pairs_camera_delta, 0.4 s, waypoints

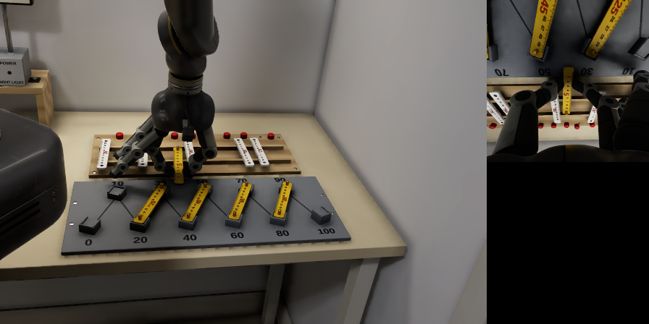R -126 10 948, -14 80 58, -98 -3 -18, 14, tips 0 -19 176, 30 118 163, 0 18 178, -30 115 165. Camera 520, 10 -86 -50

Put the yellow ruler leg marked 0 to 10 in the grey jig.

position x=-17 y=-5 z=-2 rotation rx=-3.2 ry=-2.4 rz=-2.2 grip=-14 thumb thumb_x=+0 thumb_y=+4 thumb_z=-1 index index_x=+0 index_y=-6 index_z=+5 middle middle_x=+0 middle_y=-6 middle_z=-2 ring ring_x=+0 ring_y=+1 ring_z=-2
